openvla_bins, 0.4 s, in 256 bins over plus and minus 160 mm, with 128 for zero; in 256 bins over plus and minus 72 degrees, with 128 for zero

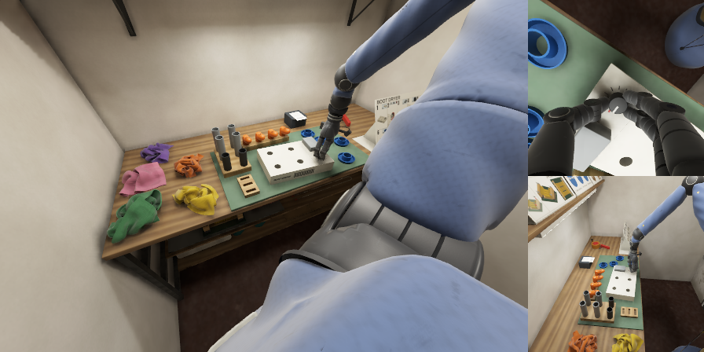R 292 -111 878, -5 73 68, -63 51 -59, 20, tips 0 -21 175, 15 21 178, -15 23 177. Base. Head -46 44. Camera 628, 0 -72 -70

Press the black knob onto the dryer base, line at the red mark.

128 126 125 128 128 128 10 128 114 134 128 140 133 128 140 132 128 128 128 128 128
